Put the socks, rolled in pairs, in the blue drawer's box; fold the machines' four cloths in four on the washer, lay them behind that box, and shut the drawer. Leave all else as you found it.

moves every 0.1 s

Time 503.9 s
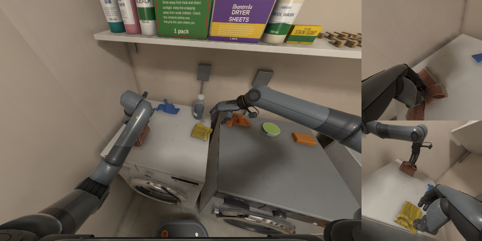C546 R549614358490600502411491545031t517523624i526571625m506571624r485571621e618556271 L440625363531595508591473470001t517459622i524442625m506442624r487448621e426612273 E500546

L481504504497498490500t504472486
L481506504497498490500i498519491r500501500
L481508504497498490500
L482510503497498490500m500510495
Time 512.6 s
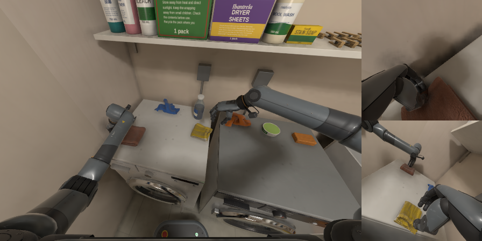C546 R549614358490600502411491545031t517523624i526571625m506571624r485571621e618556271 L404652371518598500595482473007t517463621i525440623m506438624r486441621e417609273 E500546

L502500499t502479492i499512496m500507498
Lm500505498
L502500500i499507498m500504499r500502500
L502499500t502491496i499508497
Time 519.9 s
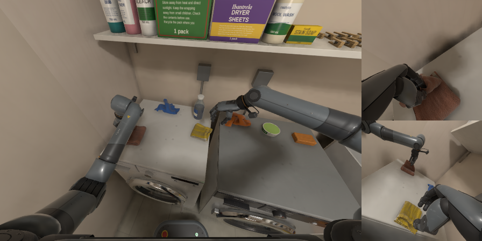C546 R549614358490600502411491545031t517523624i526571625m506571624r485571621e618556271 L423637367528596503593474476000t518457621i525441625m506442624r487447621e423612273 E500546

L495511501499500497500
L494511501500500497500
L493510501500500498500e494500498
L492510502499500498500
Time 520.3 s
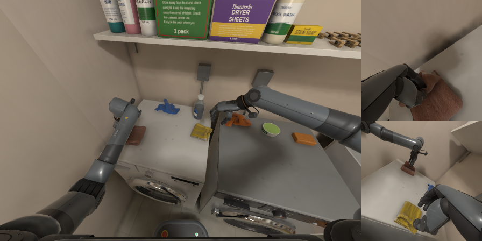C546 R549614358490600502411491545031t517523624i526571625m506571624r485571621e618556271 L421641367532595502592470476000t518457621i525441625m506442624r487447621e422612272 E500546

L491510502499500498500
L491510502500500498500
L492509502500500498500
L495505501
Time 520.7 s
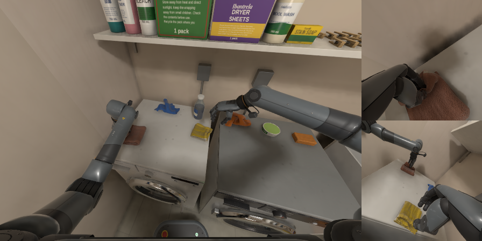C546 R549614358490600502411491545031t517523624i526571625m506571624r485571621e618556271 L417646368535594501591466477000t518457621i525441625m506442624r487447621e421611272 E500546

hold
hold
hold
hold
L495501501500500501500
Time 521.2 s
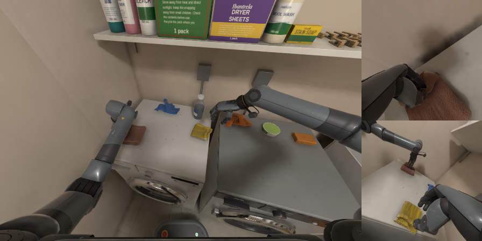C546 R549614358490600502411491545031t517523624i526571625m506571624r485571621e618556271 L416646369535594501591466477000t518457621i525441625m506442624r487447621e421611273 E500546

L489502502501500502500
L487502503501500503500
L488503502501500503500
L492501502t501488495i499512496m500504498r500498500
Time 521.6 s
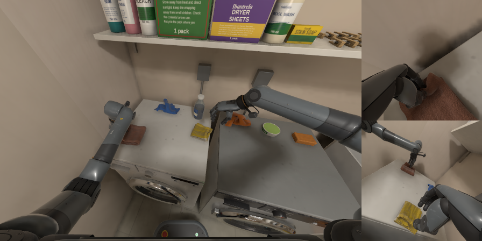C546 R549614358490600502411491545031t517523624i526571625m506571624r485571621e618556271 L411647370531595503593470476000t518457621i525441625m506442624r487447621e419610273 E500546

L495500500500500501500t500501500i500504499m500500499r500495500
L497498500t499514502i501494499m500492500r499487500
L498498500t499518502i501490499m500489500r499490500
L498498501t499519502i501489500m500489501r499491500
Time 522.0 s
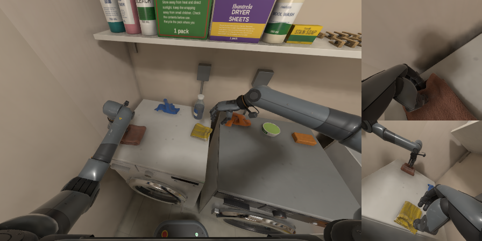C546 R549614358490600502411491545031t517523624i526571625m506571624r485571621e618556271 L410647370531595503593471476014t517467623i525437624m506436624r486437621e419610273 E500546

L498497501t500506501i500497501m500498501r500498500
L500494500501500503500t500504500i500497500m500497500r499494500
L502489500501500505500i500498500m500498500
L503487500501500506500
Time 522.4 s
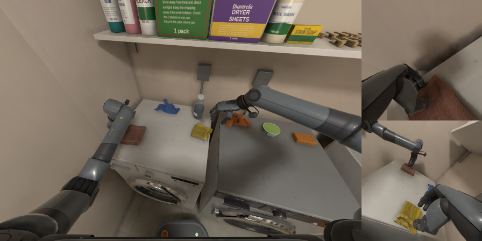C546 R549614358490600502411491545031t517523624i526571625m506571624r485571621e618556271 L410644370527596503594475476029t517476623i526431624m506431624r485431621e419610273 E500546

L505487501502500506500
L512489498502500506500
L522491495501500505500
L527492494501500505500
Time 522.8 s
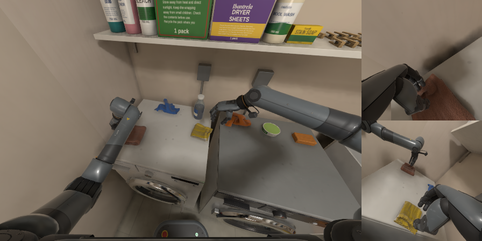C546 R549614358490600502411491545031t517523624i526571625m506571624r485571621e618556271 L416639369518598506596484476031t517477623i526429625m506429624r485429621e420611273 E500546

L526492495501500505500
L516495497
hold
hold
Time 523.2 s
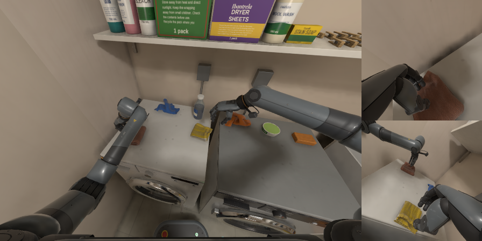C546 R549614358490600502411491545031t517523624i526571625m506571624r485571621e618556271 L422637368514599507596488476031t517477623i526429625m506429624r485429621e423612273 E500546

hold
hold
hold
hold
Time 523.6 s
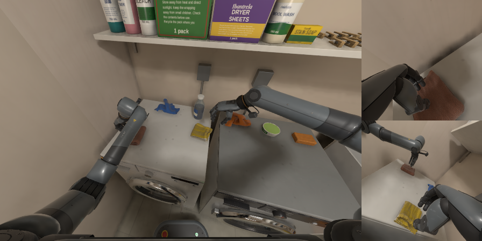C546 R549614358490600502411491545031t517523624i526571625m506571624r485571621e618556271 L422637368514599507596488476031t517477623i526429625m506429624r485429621e423612273 E500546

hold
L508502499499500498500t500506500i501494500m500494500r499494500
L516505498498499496500t500508500i501492500m500492500r499492500e505501502
L520506498498499495500
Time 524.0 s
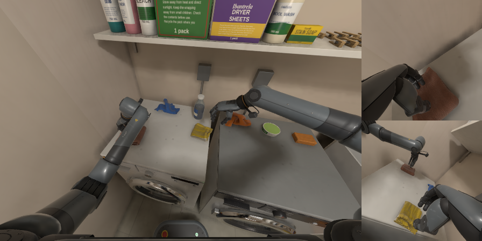C546 R549614358490600502411491545031t517523624i526571625m506571624r485571621e618556271 L426638368518598505596484477042t517482623i526423625m506423625r485423621e424612273 E500546

L520505498498499495500
L520505497498499494500
L518506498498499494500
L512507499499499497500
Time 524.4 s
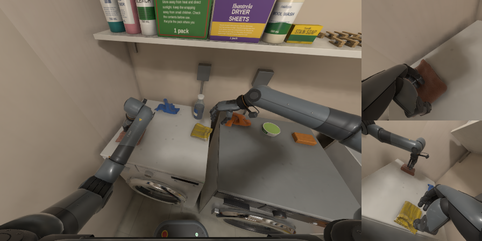C546 R549614358490600502411491545031t517523624i526571625m506571624r485571621e618556271 L435641367526597503595475479047t516485623i526421625m506421625r485422621e428613274 E500546

L506508499
L503509499
L502509499
L502509499
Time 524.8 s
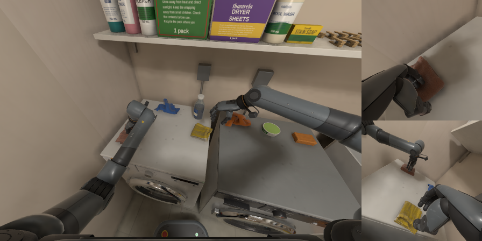C546 R549614358490600502411491545031t517523624i526571625m506571624r485571621e618556271 L436645366526597503595475479047t516485623i526421625m506421625r485422621e430613273 E500546

L503509500
L505505499
L507501498
L509500498
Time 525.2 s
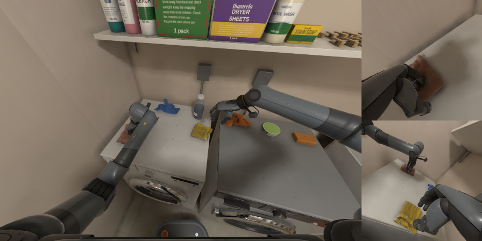C546 R549614358490600502411491545031t517523624i526571625m506571624r485571621e618556271 L438646366526597503595476479047t516485623i526421625m506421624r485421621e431614272 E500546

L509501499
L508500499i500501500
L507500499
L508500499
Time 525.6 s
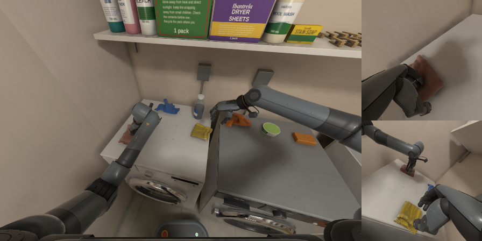C546 R549614358490600502411491545031t517523624i526571625m506571624r485571621e618556271 L442646365525597503595476479047t516485623i526422625m506421624r485421621e432614273 E500546

L507500498
L505500499
hold
L500501500
hold
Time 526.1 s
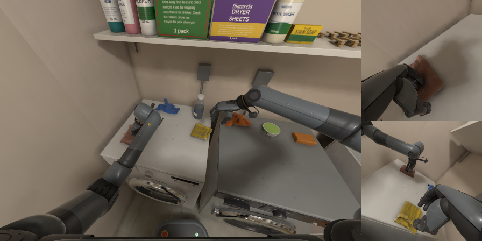C546 R549614358490600502411491545031t517523624i526571625m506571624r485571621e618556271 L444646365526597503595476479047t516485623i526422625m506421624r485421621e434615273 E500546

hold
hold
L499493501
L499486502
L500484504501502500500
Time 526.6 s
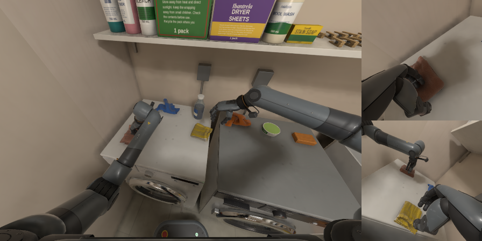C546 R549614358490600502411491545031t517523624i526571625m506571624r485571621e618556271 L444644365526597503595475479046t516485623i526422625m506421624r485421621e434614273 E500546

L500485506502504501500t500497500i500503500m500503500r500503500
L501487508503507503500t500495500i500505500m500505500r500505500
L502490510504510504500e491495504
L502492512505512505500t500496500i500505500m500505500r500505500
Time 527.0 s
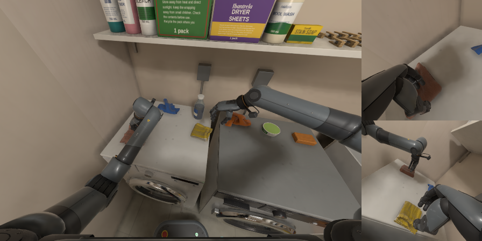C546 R549614358490600502411491545031t517523624i526571625m506571624r485571621e618556271 L444638369522597504593480468039t516481623i526426625m506426624r485425621e431612275 E500546

L501493514505514506500t500496500m500504500
L502493514506515506500t501500500i500501500m500500501
L502493514506514506500t501494499i500503499m500501499r500501500
L502494514506514506500t500499500i500501500m500501500
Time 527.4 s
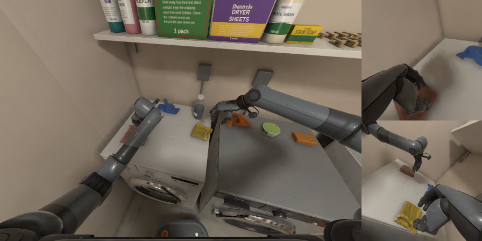C546 R549614358490600502411491545031t517523624i526571625m506571624r485571621e618556271 L445635375514599508585492448033t517478623i526429624m506428625r485429621e427611276 E500546

L502493514506515506500t500497500i500502500
L502494514506515506500t500492499i500504500m500503500
L502494514507515505500t500500501i500499500m500501500
L502495514507515505500m500499500
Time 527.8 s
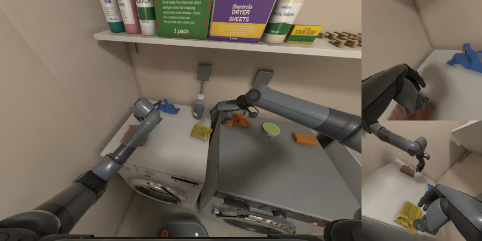C546 R549614358490600502411491545031t517523624i526571625m506571624r485571621e618556271 L445632382508599515571505430024t517472623i525432624m506431624r485429621e423609277 E500546

L502496515506515506500m500499500
L502498518506515506500m500499500
L502500519506515506500e489492504
L502502520506515506500
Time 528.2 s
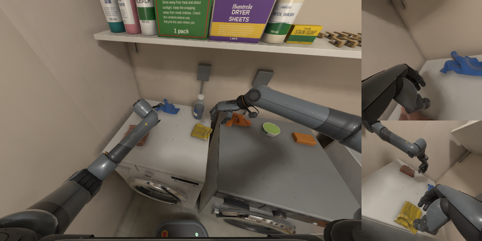C546 R549614358490600502411491545031t517523624i526571625m506571624r485571621e618556271 L446631390503597522552518416030t517476624i526429624m506429624r485429621e419607278 E500546

L502503522506516505500
L502504522506516505500
L502503522506516506500
L502504522506516506500
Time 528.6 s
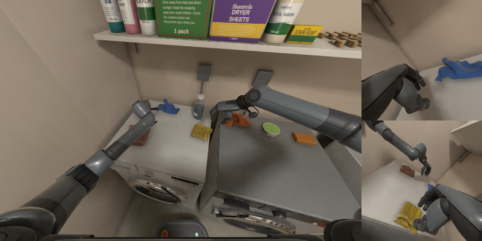C546 R549614358490600502411491545031t517523624i526571625m506571624r485571621e618556271 L447633400500595530528529408030t517476624i526429624m506429624r485429621e416603280 E500546

L502504522506516506500
L502504522506516506500
L501503520505515505500
L501501512504509503500
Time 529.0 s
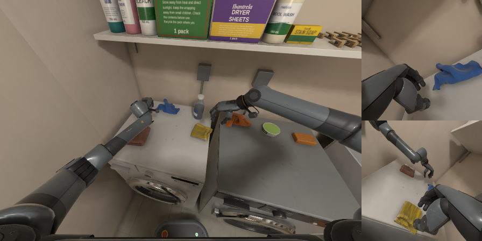C546 R549614358490600502411491545031t517523624i526571625m506571624r485571621e618556271 L448635409499593538502538407030t517476624i526429624m506429624r485429621e416599285 E500546

L500500504
hold
hold
hold
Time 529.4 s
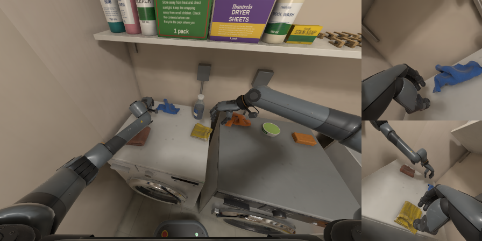C546 R549614358490600502411491545031t517523624i526571625m506571624r485571621e618556271 L448635411500592540500540408030t517476624i526429624m506429624r485429621e416599285 E500546

hold
L500499500
R500499500e500502499 Le497500501
Re501504499 Le496503502
Re501506499 Le496506502
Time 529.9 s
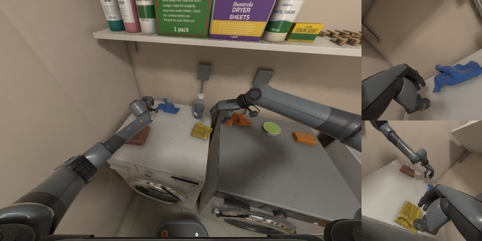C546 R549613358490600502411491545031t517523624i526571625m506571624r485571621e618556271 L448633410500592540500540408030t517476624i526429624m506429624r485429621e415598285 E500546

Re501507499 Le496508502
Re501509499 Le495510502
Re501511498 Le495512503
R500499499e501512499 Le495513503
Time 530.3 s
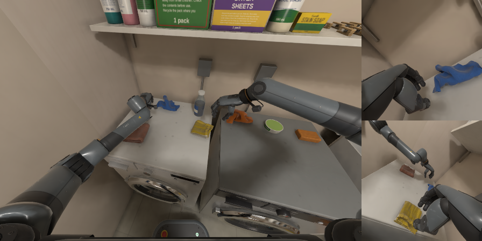C546 R550605358490600502411491546031t517523624i526571625m506571624r485571621e619552270 L448625410500592540500540408030t517476624i526429624m506429624r485429621e413595286 E500546

Re501513499 Le495513503
Re500513499 L500499500e496513503
Re500513499 Le496513503
Re500513500 Le496512504
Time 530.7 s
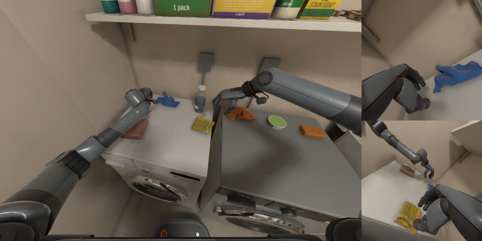C546 R549596358490600502411490546031t517523624i526571625m506571624r485571621e619549270 L448617411500592540500540408030t517476624i526429624m506429624r485429621e411592287 E500546

Re500513500 Le496512504
R500500500e500513500 Le497513504
Re500512500 L500500500e498511503
R500500500e500510500 Le498508503
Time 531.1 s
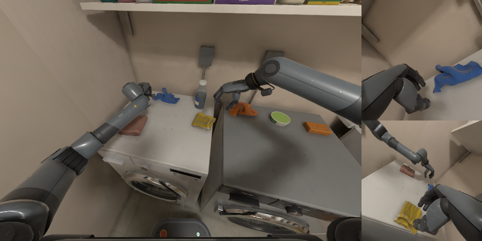C546 R549589358490599502411490546031t517523624i526571625m506571624r485571621e619547270 L448609411500592540500540408030t517476624i526429624m506429624r485429621e410590288 E500546

R500500499e500507500 L500500500e499506502
R500501499e500506500 Le499505501
hold
hold
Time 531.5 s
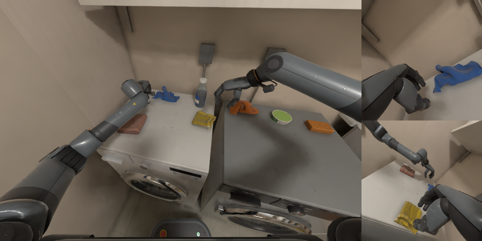C546 R549586358490599502412490546031t517523624i526571625m506571624r485571621e619547270 L448606411500592540500540408030t517476624i526429624m506429624r485429621e409589289 E500546

L500501500
hold
hold
hold
L501504507500501500500
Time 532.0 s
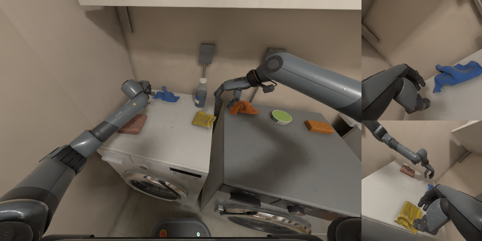C546 R549586358490599502411490546031t517523624i526571625m506571624r485571621e618547270 L448606411500592540500540408030t517476624i526429624m506429624r485429621e410589289 E500546

L502508515501502500500
L502509519502503500500
L502509519502502500500
L502509518502502499500
